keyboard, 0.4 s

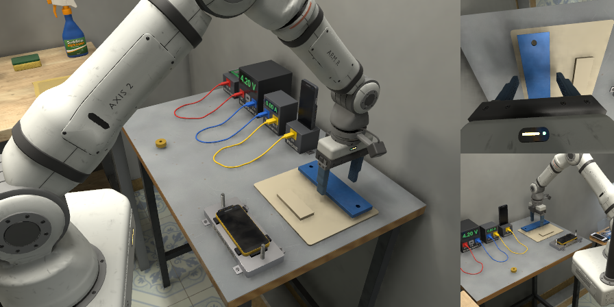R 231 558 665, 0 100 0, -88 0 -47, 80. Camera 598, -1 58 81, 100 2 0

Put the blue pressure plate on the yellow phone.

> f12
